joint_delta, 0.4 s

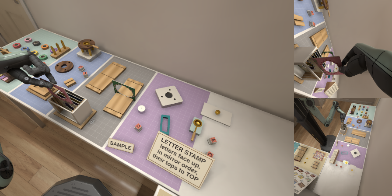R joints -36 6 134 -78 -109 -11, 450 -7 221, -8 -77 -63, 93 -28 22, 0, tips 20 49 148, 23 65 150, 8 54 76, -13 52 67. Torso joints 601. Base. Camera 155 -409 619, 61 9 -78, 20 -98 5

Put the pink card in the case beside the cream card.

R497483491502509528500t502509497i501491497m500500500r500500500
